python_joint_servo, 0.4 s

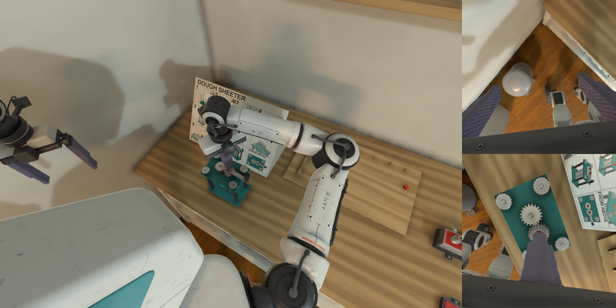R joints 97 48 -80 104 -82 103 47, 444 -224 218, 0 0 -100, 18 -98 0, 0. L joints 131 31 -115 72 123 -99 37, 509 222 348, 0 0 -100, 0 -100 0, 128. Torso joints 388. Base. Camera 44 -180 890, 54 -8 -84, -30 -95 -10
right.servo_j([1.696, 0.840, -1.398, 1.816, -1.424, 1.805, 0.820])
right.gripper.move(0.000)
left.servo_j([2.290, 0.539, -2.002, 1.264, 2.152, -1.735, 0.640])
left.gripper.move(0.128)
torso.move(0.388)
base.move(0.000, 0.000, 0.000)

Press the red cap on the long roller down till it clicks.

right.servo_j([1.684, 0.844, -1.402, 1.823, -1.434, 1.794, 0.820])
